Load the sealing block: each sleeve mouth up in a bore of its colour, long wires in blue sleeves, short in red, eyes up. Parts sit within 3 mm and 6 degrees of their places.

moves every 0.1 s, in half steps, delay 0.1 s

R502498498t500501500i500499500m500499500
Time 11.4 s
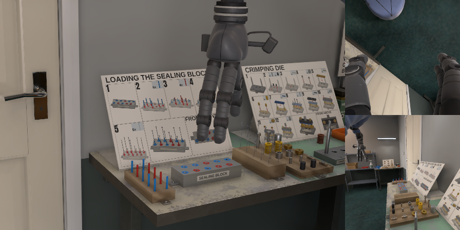C514 R526556479500600499467500406152t500408677i515590678m485590678e563448581

R499500508500502500500t500509500i500491500m500491500
R493502525502504502500t500512500i500488500m500488500
R486504552502508504500t500511499i500489499m500489499
R478506575503514506500t500508499i500490499m500490499
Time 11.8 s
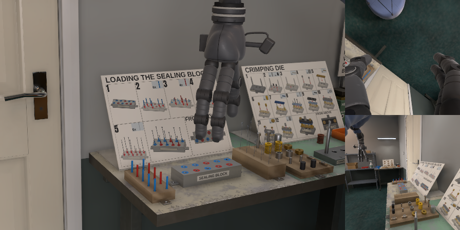C514 R524556483500600500465500406138t500419677i515579679m485579679e563448583

R474510589505516506500t500506500i500489500m500489500e530484553
R474510593505516506500t500506500i500488500m500488500e541470546
R476508591505516506500t500506500i500488500m500488500e532482551
R474508589505516506500t500507500i500488500m500488500e520500554
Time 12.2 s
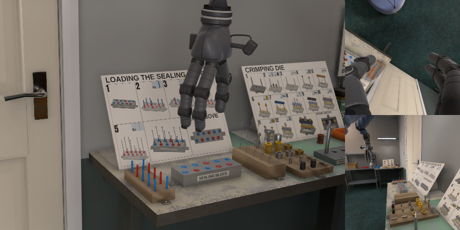C514 R518559505495600503452501412113t500428677i515564678m485564678e570444597

R472510592505516506500t500508500i500488500m500488500e516506553
R472510592505516506500t500509500i500488500m500488500e516508553
R472508590505516506500t500509500i500488500m500488500e516508551
R474510589505516506500t500509500i500488500m500488500e515510547
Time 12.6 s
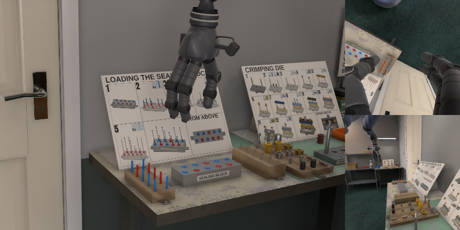C514 R511562526492600506442501419088t500439677i515549678m485549678e574446610

R474508589507516505500t500510500i500488500m500488500
R472508590507514507500t500510500i500488500m500488500
R472510590505514508500t500511500i500488500m500488500
R474510589505516506500t500512500i500488500m500488500e515510543
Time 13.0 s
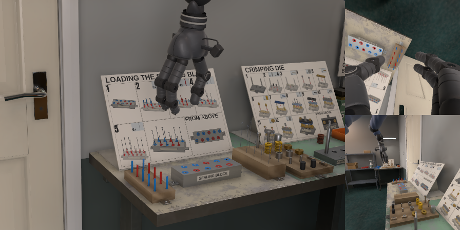C514 R505564546489599510433500426061t500451677i515534678m485534678e578449621

R474510589507516505500t500512500i500488500m500488500e516508536
R472508590507516505500t500512500i500488500m500488500e514512537
R476506575505514506500t500512500i500490500m500490500e512514533
R485504550505510506500t500513500i500495500m500495500
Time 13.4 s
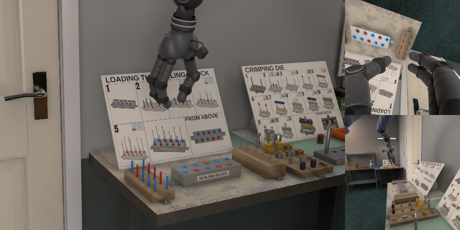C514 R498566566488598514425500434032t500466677i515520678m485520678e582450628

R495502525t500513500i500496500m500496500
Rt500505500i500499500m500499500
R500496498t500507497i500492498m500492498
Rt500505500i500499500m500499500
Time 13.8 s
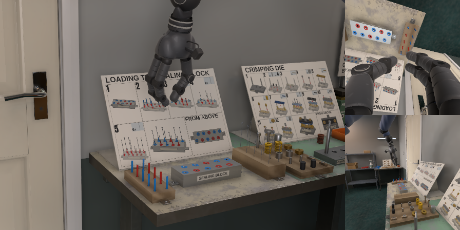C514 R497567569487598516424500435016t500478676i515516678m485516678e582451630

Rt500508498i500495498m500495498
R502498496t500515494i500490495m500490495
Rt500501500i500500499m500500499
R503496492t500495503i500506503m500506503
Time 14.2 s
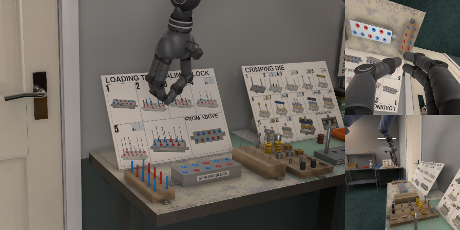C514 R497567569486598516424500435000t500490672i515509675m485509675e582451630

Ri500508504m500508504
hold
hold
Ri500501500m500501500
B493500491
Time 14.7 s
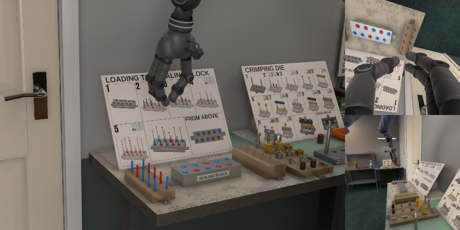C514 R498567569486598516424500435012t500482677i515516678m485516678e582451629

B480500475
B467501460
B460502451
B462502453
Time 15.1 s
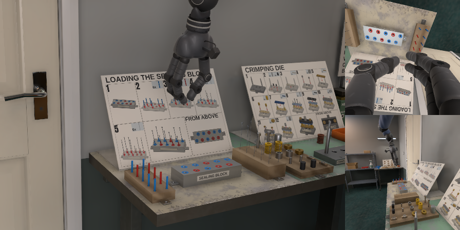C514 R514567580488598517418500442012t500482677i515517678m485517678e599450632

B472501465
B487500483
hold
hold
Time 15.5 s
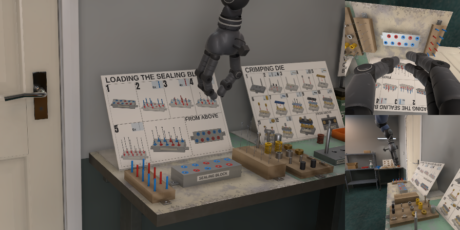C514 R529567588489598518414500449012t500482677i515517678m485517678e622451633

R504494498500502500500
hold
hold
hold
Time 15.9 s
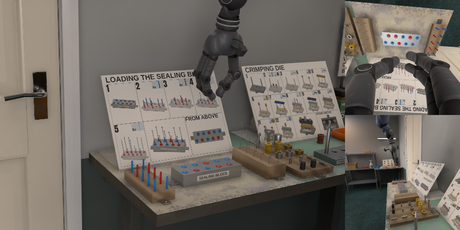C514 R530566588489598518413500450012t500482677i515517678m485517678e623451634

R498502498
hold
hold
R484496482498492500500
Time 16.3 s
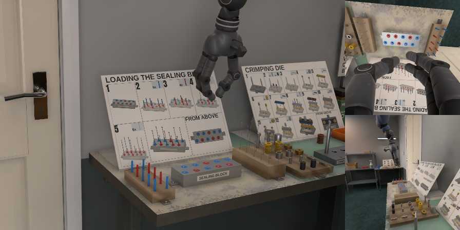C514 R529567588490598518413500450012t500482677i515517678m485517678e623451634

R464500468494482499500
R449514459492476497500
R445526456490474497500e457528489
R444536452490474497500e452532485
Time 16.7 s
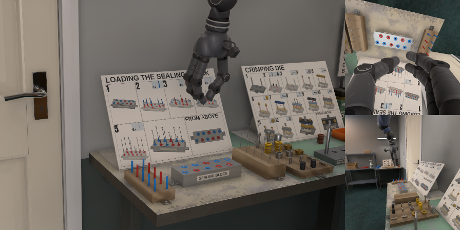C514 R519570580489599510423498437012t500482677i515517678m485517678e615455631

R444538452490474497500e448538484
R442544452490474497500e444544482
R443548454490472497500e442546480
R444558452489472495500e439548474
